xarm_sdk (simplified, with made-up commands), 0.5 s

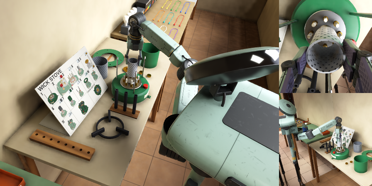R 700 -337 232, 0 0 -100, -75 -66 0, 56. Base. Camera 93 538 959, 39 -63 -67, -80 -60 10
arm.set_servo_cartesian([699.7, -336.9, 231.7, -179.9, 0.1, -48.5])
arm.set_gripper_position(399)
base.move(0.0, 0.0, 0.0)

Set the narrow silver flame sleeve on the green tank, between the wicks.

arm.set_servo_cartesian([701.0, -334.8, 190.9, -179.9, 0.1, -48.4])
arm.set_gripper_position(334)
base.move(0.0, -0.1, 0.0)
